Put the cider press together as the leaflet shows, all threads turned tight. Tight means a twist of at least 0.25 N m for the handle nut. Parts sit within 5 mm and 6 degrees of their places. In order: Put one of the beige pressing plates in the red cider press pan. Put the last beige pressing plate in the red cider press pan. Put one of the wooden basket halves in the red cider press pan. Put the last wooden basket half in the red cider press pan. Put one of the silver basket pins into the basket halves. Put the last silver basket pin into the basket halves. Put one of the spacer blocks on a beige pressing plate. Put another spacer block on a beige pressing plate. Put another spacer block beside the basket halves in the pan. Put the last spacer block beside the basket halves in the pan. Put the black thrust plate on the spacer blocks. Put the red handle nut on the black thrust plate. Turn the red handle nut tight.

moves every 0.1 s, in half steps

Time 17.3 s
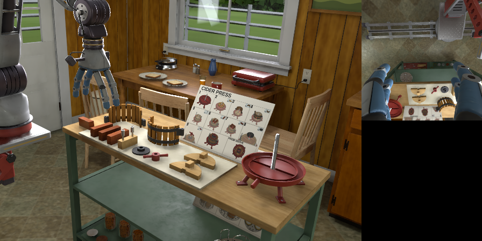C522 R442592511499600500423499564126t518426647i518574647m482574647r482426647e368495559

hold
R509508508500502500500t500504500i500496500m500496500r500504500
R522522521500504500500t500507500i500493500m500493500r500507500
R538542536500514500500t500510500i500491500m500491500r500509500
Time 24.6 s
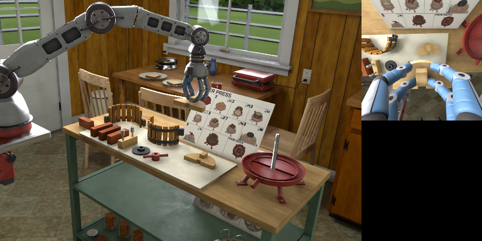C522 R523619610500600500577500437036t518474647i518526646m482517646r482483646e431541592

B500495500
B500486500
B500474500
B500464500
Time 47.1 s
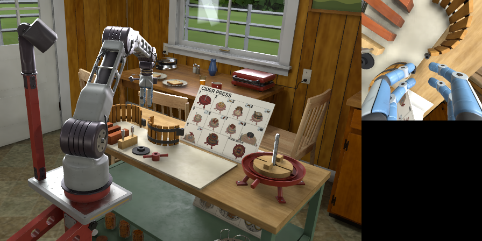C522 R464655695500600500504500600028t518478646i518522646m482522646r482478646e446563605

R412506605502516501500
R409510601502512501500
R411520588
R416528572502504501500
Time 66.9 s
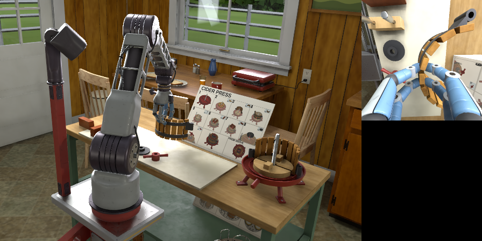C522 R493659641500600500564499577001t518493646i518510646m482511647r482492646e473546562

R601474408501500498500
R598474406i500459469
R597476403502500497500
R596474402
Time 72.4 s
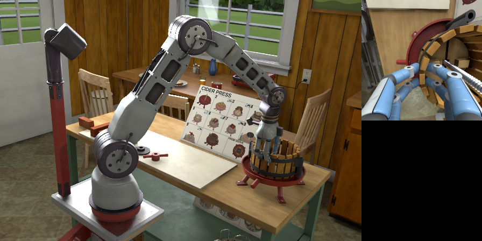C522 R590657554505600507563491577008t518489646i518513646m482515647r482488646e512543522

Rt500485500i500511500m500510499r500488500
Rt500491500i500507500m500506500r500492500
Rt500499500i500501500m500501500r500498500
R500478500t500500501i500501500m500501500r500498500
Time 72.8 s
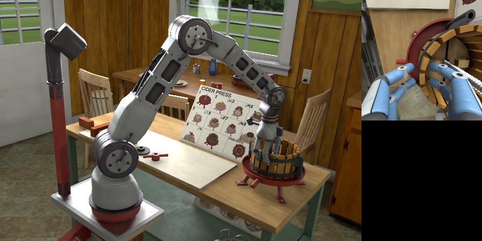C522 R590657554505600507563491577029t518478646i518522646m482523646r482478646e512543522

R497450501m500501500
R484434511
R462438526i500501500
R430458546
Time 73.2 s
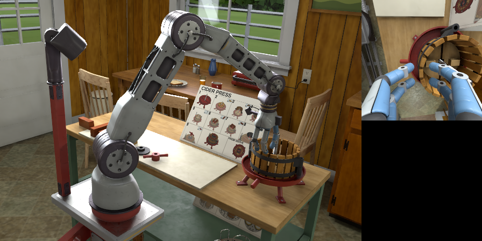C522 R587646556506600507563491577030t518477647i518523647m482523646r482477646e505539521

R401484565499500502500
R385506576
R381514578499500502500
R381516578498500503500
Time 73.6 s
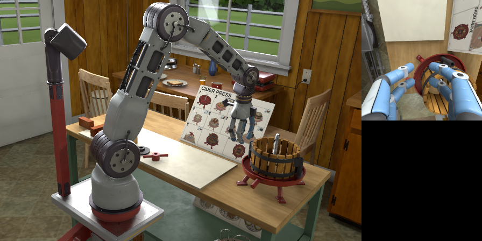C522 R565645571505600506563492577030t518477647i518523647m482523646r482477646e492534524

R381516578
R381516578
R381514578498498503500
R383516579
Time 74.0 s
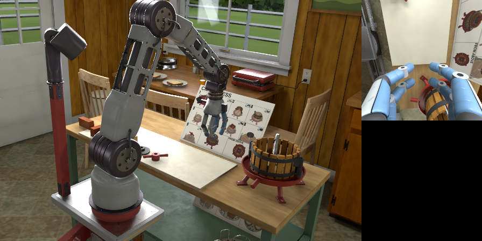C522 R541648587504600504563494577030t518477647i518523647m482523646r482477646e483532528

R381516578
R381516578500500504500
R381516578
R383516579
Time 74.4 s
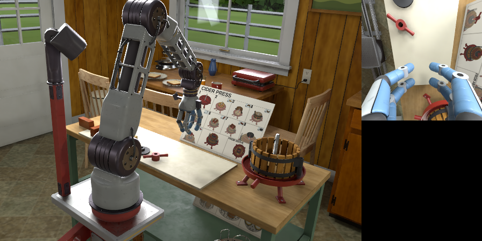C522 R519651602503600503563496578030t518477647i518523647m482523646r482477646e476533535

R383516579499500502500
R382516581498500503500
R380516580
R381516578500500504500
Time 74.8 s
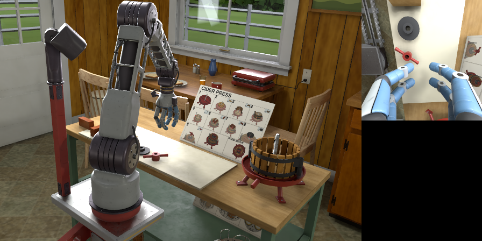C522 R492655620502600501563498578030t518477647i518523647m482523646r482477646e470536545

R383516579
R383518582498500503500
R383520582
R391528578
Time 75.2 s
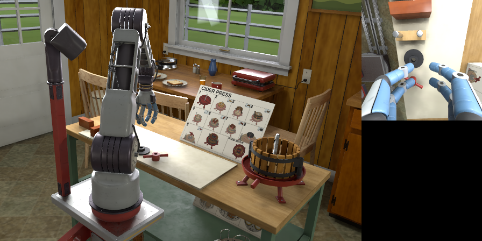C522 R468658637501600500563500578030t518477647i518523647m482523646r482477646e461543559

R400532574
R425530561501500503500
R450520541
R475508520
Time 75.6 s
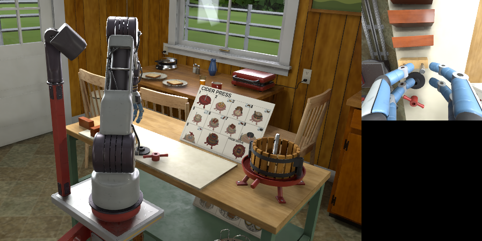C522 R452664649500600499563500578030t518477647i518523647m482523646r482477646e454550570

R490504508
hold
hold
R500500500
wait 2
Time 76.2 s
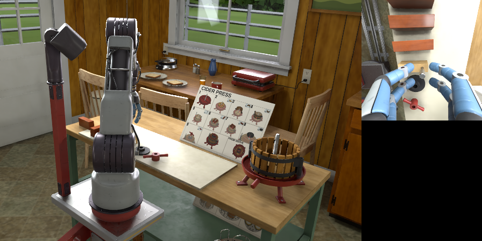C522 R450665651500600500563500578030t518477647i518523647m482523646r482477646e454551571

R502518501
R503536502
R503540502
R500526500
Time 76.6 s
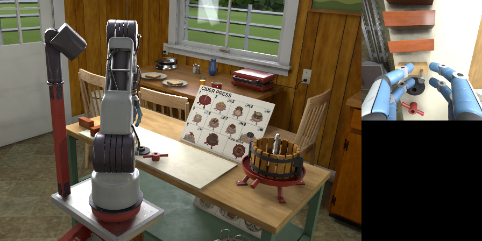C522 R451670651500600500563500578030t518477647i518523647m482523646r482477646e454553573

R500514500
hold
hold
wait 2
Rm500491501r500509501
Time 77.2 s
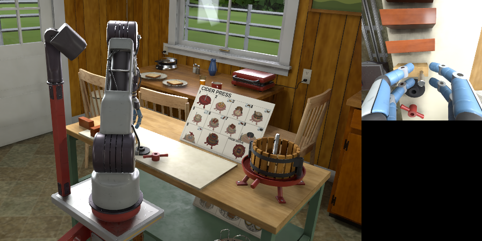C522 R451672651500600500563500578030t518477647i518523647m482523646r482477646e454554574

hold
Rm500490500r500510500
Rm500488498r500512498
Rr500510498
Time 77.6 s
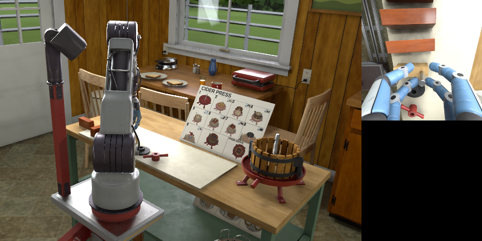C522 R451672651500600500563500578030t518477647i518523647m482514647r482486647e454554574

Rm500487497r500513497
Rm500487496r500513496
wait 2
R500474500
R501444498
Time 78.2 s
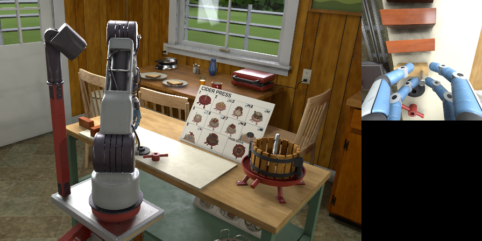C522 R451670651500600500563500578030t518477647i518523647m482513648r482487648e454553573

R509416496
R525410490
R561418475
R595438459
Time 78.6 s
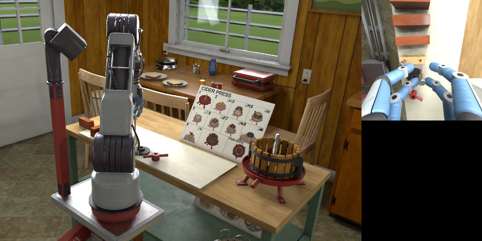C522 R456653648500600500563500578030t518477647i518523647m482513648r482487648e457546564

R618458449
R623468445
R625474445
R625472445
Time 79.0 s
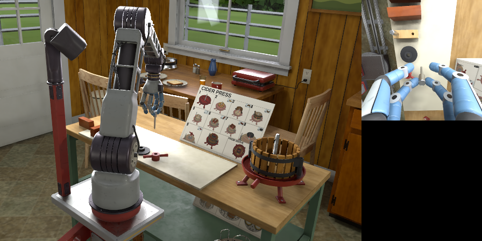C522 R481646637499600500563500578030t518477647i518523647m482513648r482487648e467540554

R626472448
R624472447
R624474447
R624472447498502499500
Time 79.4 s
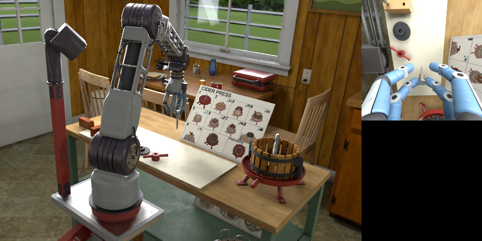C522 R507640626499600500563500578030t518477647i518523647m482513648r482487648e475537546

R624472447
R624472447
R624472447
R624474447
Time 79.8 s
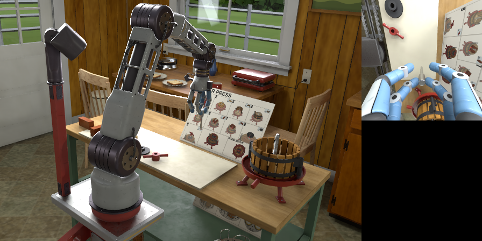C522 R532634614499600500564501577030t518477647i518523647m482513648r482487648e484537541

R624474447
R624472447
R624474447
R621480444
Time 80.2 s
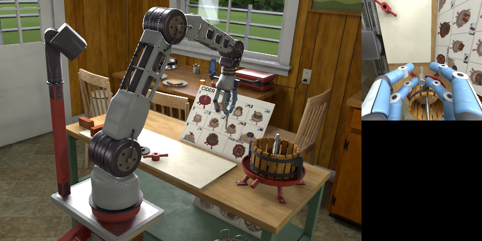C522 R555629604499600500564501577030t518477647i518523647m482513648r482487648e494539539

R612496443
R597512445
R567520458
R539520473
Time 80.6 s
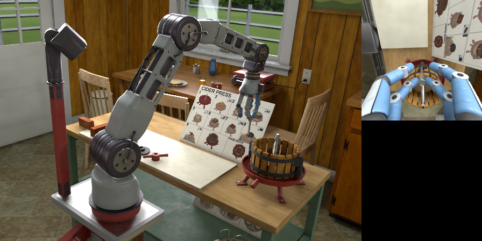C522 R578630592498600500564501577030t518477647i518523647m482513648r482487648e505544537

R518512487
hold
R501500498
hold
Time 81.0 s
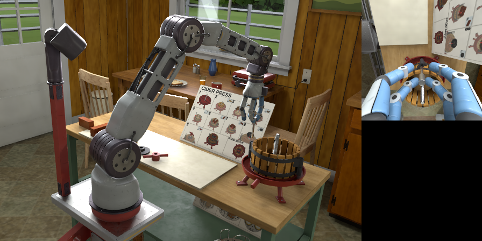C522 R580631590499600500564501577030t518477647i518523647m482513648r482487648e506544537

hold
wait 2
R500504500501500498500
R501508498503502499500
R501512498503502499500
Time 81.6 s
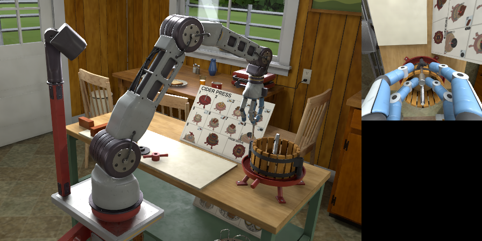C522 R580632590500600501564500577030t518477647i518523647m482513648r482487648e506544537

R501516498
R500518500
R502520501
R500522500
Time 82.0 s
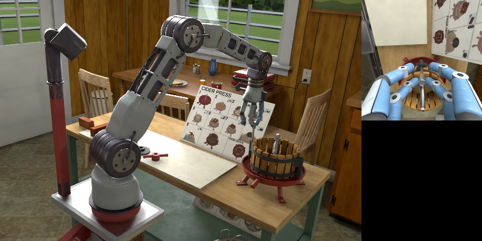C522 R581637590500600501564499576030t518477647i518523647m482513648r482487648e507545537

R500524500
R500530500
R500534500
R500536500
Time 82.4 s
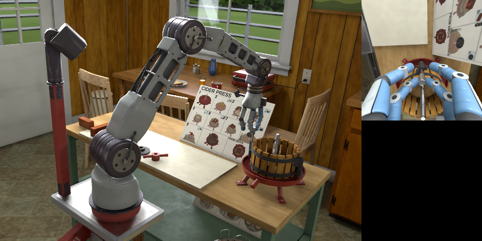C522 R580642590500600501564499576030t518477647i518523647m482513648r482487648e508546538

R500534500
R500534500
R500528500
R500522500
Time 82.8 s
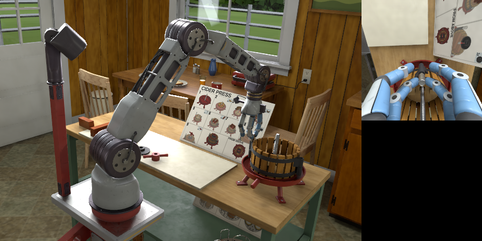C522 R580649590500600501564499577030t518477647i518523647m482513648r482487648e510547539

R500516500
hold
hold
R500502500
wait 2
Rm500510500r500490500
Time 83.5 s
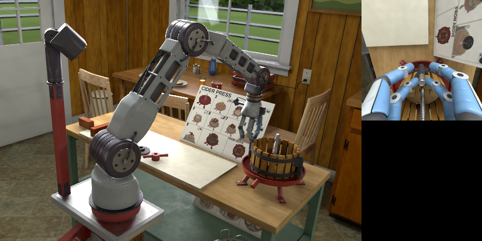C522 R580651590500600501564499577030t518477647i518523647m482513648r482487648e510548540

Rm500508499r500492499
Rm500508498r500492498
Rm500507499r500493499
Rm500503500r500496500
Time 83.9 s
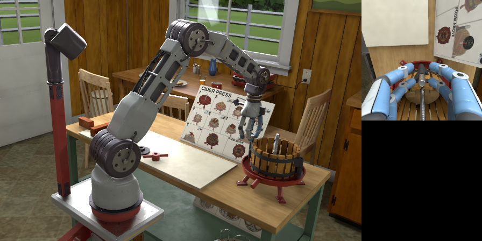C522 R580651590500600501564499577030t518477647i518523647m482523647r482477647e510548540

Rr500499500
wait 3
R500474500r500499500
R493450503
R465444511
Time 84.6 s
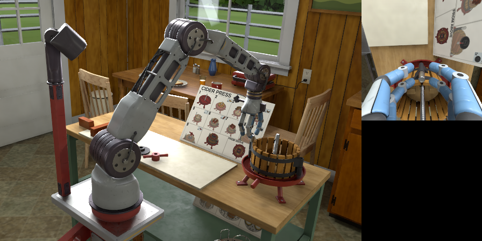C522 R580646590500600501564499576030t518477647i518523647m482523647r482476647e509546539

R434458525
R403480533502498501500
R386502541502498504500
R375514543504500505500
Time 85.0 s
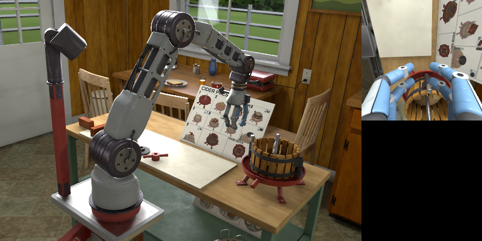C522 R562641596499600502564499577030t518477647i518523647m482523647r482476647e498540538

R374518545504500505500
R372518544503500507500
R374518545503500507500
R375516543504500505500
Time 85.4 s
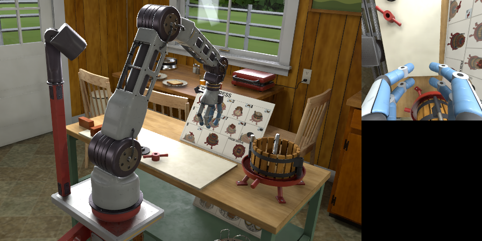C522 R536645606496600504564499577030t518477647i518523647m482523647r482476647e487537539

R375518543504500505500
R375518543503498507500
R374518545503498507500
R375518543504500505500
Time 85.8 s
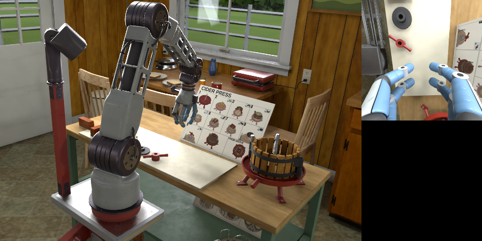C522 R510649616493600506563500577030t518477647i518523647m482523647r482476647e478535541

R375518543504500505500
R375518543503500507500
R374518545503498507500
R374518545504500505500
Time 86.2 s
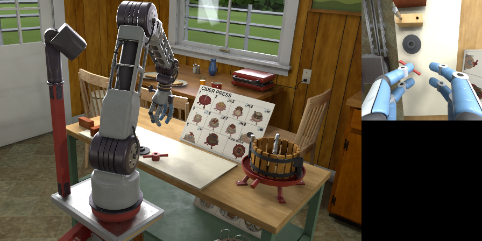C522 R484652625490599508563500577030t518477647i518523647m482523647r482476647e469536545

R375518543504500505500
R375520543504500505500
R376524542504498505500
R385530538
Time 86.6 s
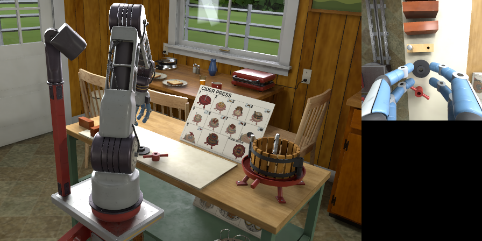C522 R458657634488599510563500578030t518477647i518523647m482523647r482476647e461538552

R400534531502500504500
R428530520
R454522509
R481512504
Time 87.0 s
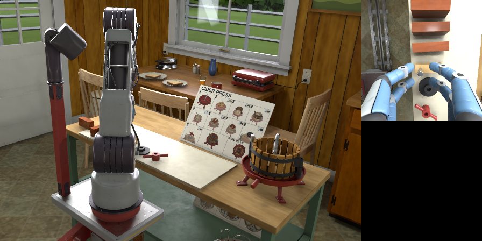C522 R442663639487599511563500578030t518477647i518523647m482523647r482476647e454542558

R492506502
hold
hold
hold
R500520500
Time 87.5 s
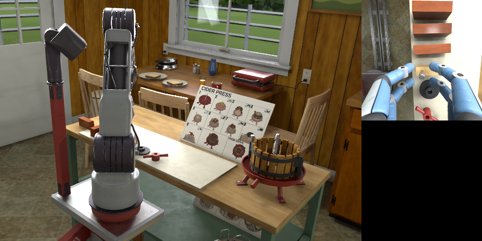C522 R441663639487598511563500578030t518477647i518523647m482523647r482476647e454542558

R500538500
R500542500
R500528500
R500514500
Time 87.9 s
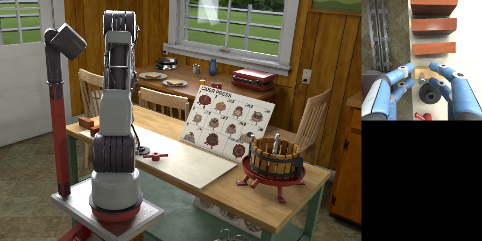C522 R441671639487598511563500578030t518477647i518523647m482523647r482476647e454545562

R500504500
hold
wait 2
Rm500490500r500510501
hold
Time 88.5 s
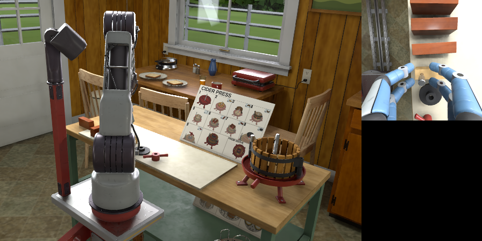C522 R441671639487598511563500578030t518477647i518523647m482521647r482478647e454545562

Rm500489499r500511500
Rm500489498r500512498
Rm500489498r500512497
Rm500487497r500514496
Rm500487496
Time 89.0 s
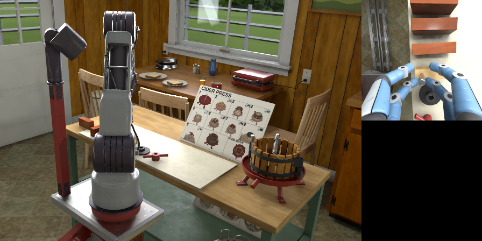C522 R441671639487598511563500578030t518477647i518523647m482513648r482486648e454545562

R500502500r500513495
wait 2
R500474500
R500446500
R507420497
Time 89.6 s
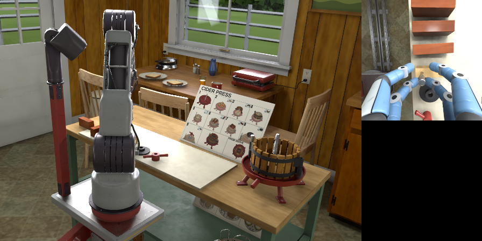C522 R441668639487598511563500578030t518477647i518523647m482513648r482487648e454543559

R523416491
R557420474
R589434462
R609448451
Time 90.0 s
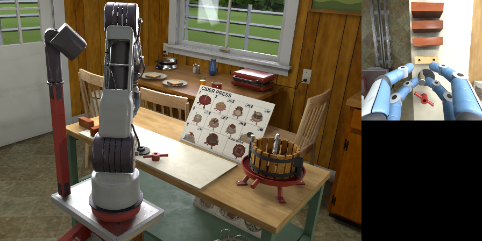C522 R449651636486598511563500578030t518477647i518523647m482513648r482487648e459536548

R616460448
R620466446
R622468447
R622466447
